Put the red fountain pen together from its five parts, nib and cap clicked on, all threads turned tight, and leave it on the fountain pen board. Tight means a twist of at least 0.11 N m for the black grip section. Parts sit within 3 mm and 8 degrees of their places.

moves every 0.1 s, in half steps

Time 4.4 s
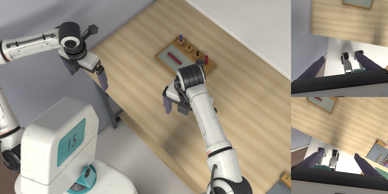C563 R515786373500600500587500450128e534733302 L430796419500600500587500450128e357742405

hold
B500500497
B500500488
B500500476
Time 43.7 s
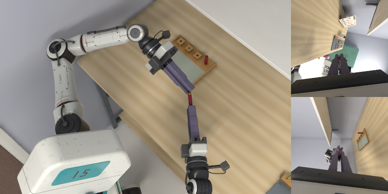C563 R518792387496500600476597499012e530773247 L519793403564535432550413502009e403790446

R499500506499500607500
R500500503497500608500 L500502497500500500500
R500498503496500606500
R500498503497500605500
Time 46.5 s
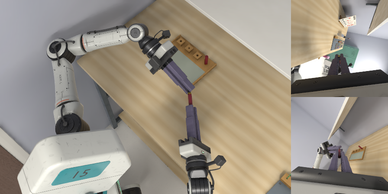C563 R518792387496500600542591501012e517837260 L519793403564535432550413502009e403790446

R500500503499500561500
R500500503500500523500
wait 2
R498500501500500500510
R498500501500500500508
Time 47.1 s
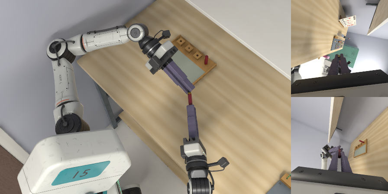C563 R518792387496500600524597501012e514841263 L519793403564535432550413502009e403790446

hold
hold
R501500502502500493500
R500500500503500458500
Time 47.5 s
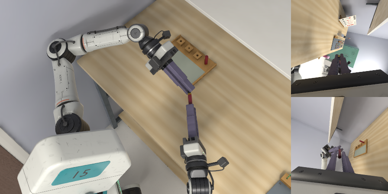C563 R518792388496500600525597501020e514841263 L519793403564535432550413502009e403790446

R500500500502500418500
R500500500502500400500e539448462
R500500500502500398500
R502500499504500396500
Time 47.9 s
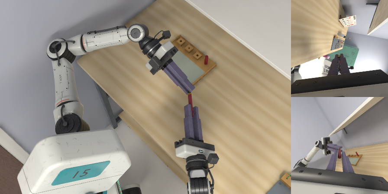C563 R518792388496500600582557503020e521831256 L519793403564535432550413502009e403790446

R500500500503500399500
R500500500503500399500
R500500500502500398500
R500500500502500398500
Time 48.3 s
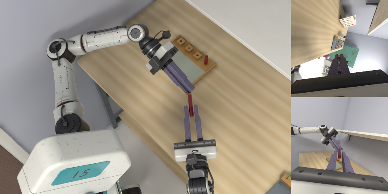C563 R518792388496500600598482504020e527819250 L519794403564535432550413502009e403790446

R500500500503500399500
R502500499503500399500
R500500500503500399500
R500500500503500399500
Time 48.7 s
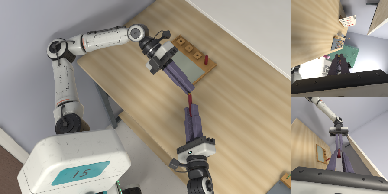C563 R518792388496499600557418502020e530807247 L519794403564535432550413502009e403790446

R499502498503500399500
R499500498503500399500
R500500500503500399500
R501500502503502399500
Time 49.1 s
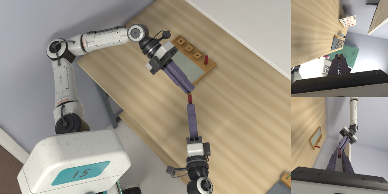C563 R518792388496499600482402499020e531799246 L519793403564535432550413502009e403790446

R500500500503502399500
R498500501503500399500
R500500500503500399500
R500500500502500400500
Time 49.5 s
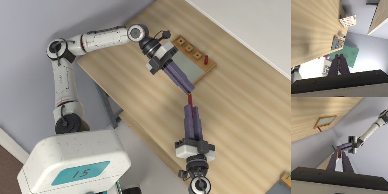C563 R518792388496499600418444496020e532794246 L519794403564535432550413502009e403790446

R500500500502500400500
R500500500503500399500
R500500500503500399500
R500500500503500399500
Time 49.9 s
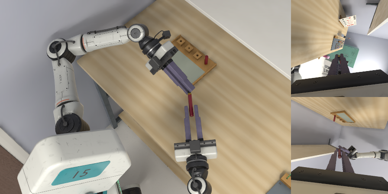C563 R518792388496500600402518496020e532787246 L519794403564535432550413502009e403790446

R500500500503500399500
R500500500503500399500
R500500500503500399500
R500500500503500399500
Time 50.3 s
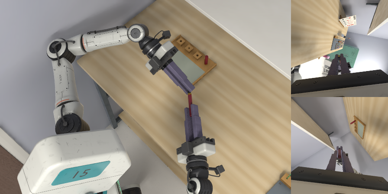C563 R518792388496500600443582498020e531780247 L519794403564535432550413502009e403790446

R500500500503500399500
R500500500503500399500
R500500500502500408500
R500500500502502443500
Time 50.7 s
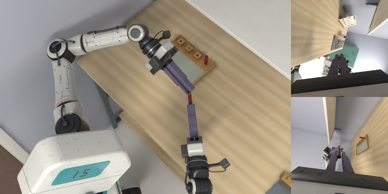C563 R518792388496500600516599501020e529769249 L519794403564535432550413502009e403790446

R500500500500500480500
R500500500499500498500
R502500499500500503480
R498500501
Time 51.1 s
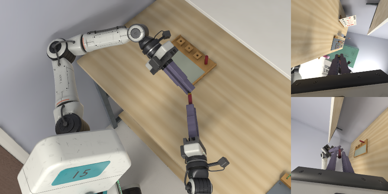C563 R518792388496500600525597501020e528767250 L519794403564535432550413502009e403790446

hold
R500500500
hold
hold
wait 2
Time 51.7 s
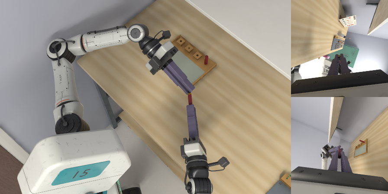C563 R518792388496500600524597501012e528767250 L519793403564535432550413502009e403790446

R500500500500500543500
R500500500498500587500
R502500499497500601500
R500500500497500601500
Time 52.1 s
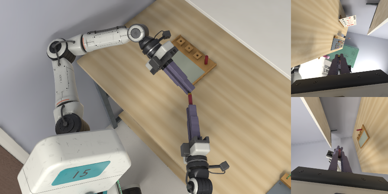C563 R518792388496500600463593498012e530775248 L519793403564535432550413502009e403790446

R500500500497500601500
R500500500498500602500
R500500500498500602500
R500500500497500601500
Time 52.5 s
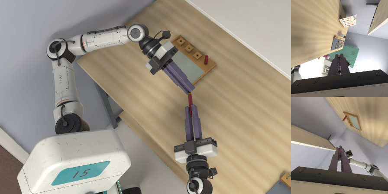C563 R518792388496500600412548497012e531785246 L519794403564535432550413502009e403790446

R500498500497500601500
R499500498497500601500
R499500498497500601500
R500500500497500601500
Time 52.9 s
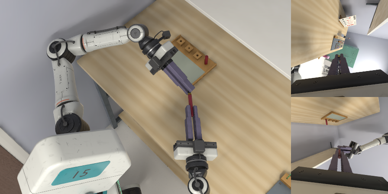C563 R518792388497500600404472497012e532790246 L519793403564535432550413502009e403790446

R500500500497498601500
R500500500497498601500
R500500500497500601500
R499500498497500601500
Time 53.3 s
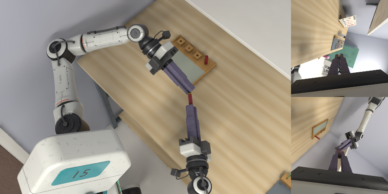C563 R518792388496500600461408499012e532795246 L519793403564535432550413502009e403790446

R499500498497500601500
R500500500498500600500
R500500500499500601500
R500498500498498602500
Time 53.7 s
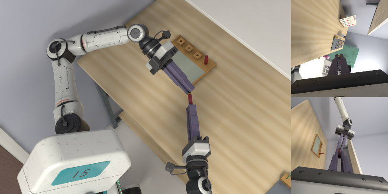C563 R518792388496500600537407501012e531803247 L519794403564535432550413502009e403790446

R499498498497498601500e494540505
R499500498498500600500
R499500498499500601500
R500498500498500602500
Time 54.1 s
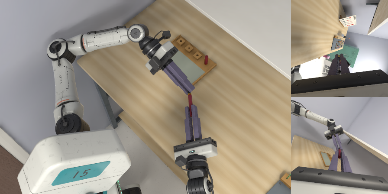C563 R518792388496500600592461503012e529814249 L519793403564535432550413502009e403790446

R500498500497500601500
R500500500498500600500
R500500500499500601500
R500500500499500601500e473554523
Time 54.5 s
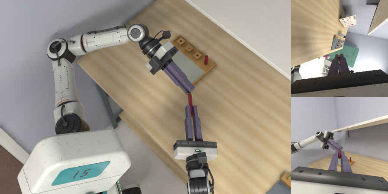C563 R518792388496501600593537503012e524827254 L519794403564535432550413502009e403790446

R500498500499500601500
R500498500498500602500
R500498500498500602500
R500500500499500594500
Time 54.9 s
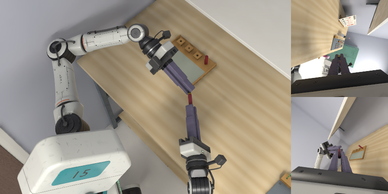C563 R518792388496500600540592501012e517837261 L519793403564535432550413502009e403790446

R500500497499500558500
hold
hold
hold
R500498500502500499510
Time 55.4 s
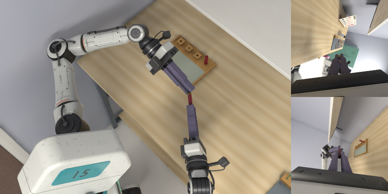C563 R518792388496500600524597501012e514841263 L519794403564535432550413502009e403790446

R500498500502500499508
hold
hold
hold
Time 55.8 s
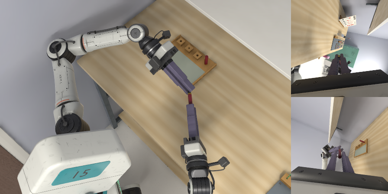C563 R518792388496500600524597501020e514841263 L519794403564535432550413502009e403790446

hold
R500502500500500477500
R500502500502500433500
R500500500504500406500
